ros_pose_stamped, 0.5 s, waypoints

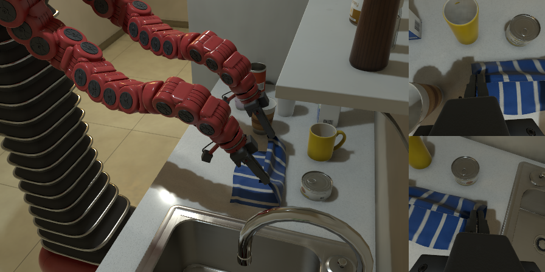R 808 -222 995, 54 15 -83, 27 -96 0, 2. L 784 -17 996, 47 6 -88, 14 -99 1, 2. Camera 931 -994 1703, -28 76 -59, 95 32 -4
right_pose: {position: {x: 0.8077, y: -0.2222, z: 0.9948}, orientation: {x: -0.947, y: -0.129, z: -0.292, w: 0.039}}
right_gripper: {position: 0.0021}
left_pose: {position: {x: 0.7836, y: -0.0172, z: 0.9958}, orientation: {x: -0.967, y: -0.069, z: -0.245, w: 0.014}}
left_gripper: {position: 0.0023}

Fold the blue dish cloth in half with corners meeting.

right_pose: {position: {x: 0.7542, y: -0.2296, z: 0.9692}, orientation: {x: -0.949, y: -0.129, z: -0.285, w: 0.038}}
right_gripper: {position: 0.0010}
left_pose: {position: {x: 0.7297, y: -0.0257, z: 0.9710}, orientation: {x: -0.967, y: -0.075, z: -0.242, w: 0.019}}
left_gripper: {position: 0.0024}
